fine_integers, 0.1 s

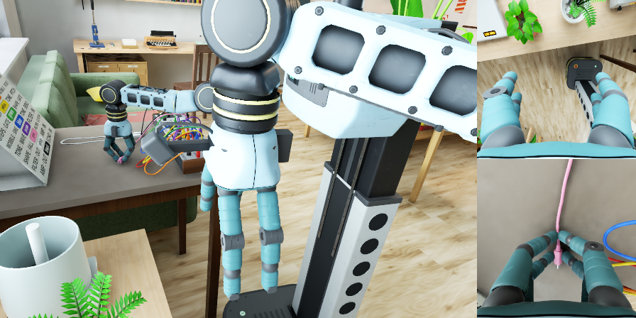R 541 -398 16, 0 -3 -100, -98 21 0, 0, tips 18 -4 133, 19 10 132, -19 15 131, -19 -10 131. L 366 364 290, 0 0 -100, 0 -100 0, 112, tips 19 66 131, 19 -66 131, -19 -66 131, -19 66 131. Base. Camera 453 622 525, -28 -85 -46, -96 27 8
54061,-39821,1573,19640,-24246,332,0,1813,-416,13252,1857,951,13243,-1857,1485,13104,-1857,-988,13083,36648,36369,29030,31394,4,-6,11170,1857,6611,13104,1857,-6608,13104,-1857,-6608,13104,-1857,6615,13101,0,0,0

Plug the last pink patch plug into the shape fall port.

54001,-39787,2669,19668,-24275,186,0,1813,1984,11752,1857,-2449,10943,-1857,-1715,11304,-1857,2112,11183,36908,36180,29039,31418,5,-36,11170,1857,6611,13104,1857,-6608,13104,-1857,-6608,13104,-1857,6615,13101,-3,-2,-3
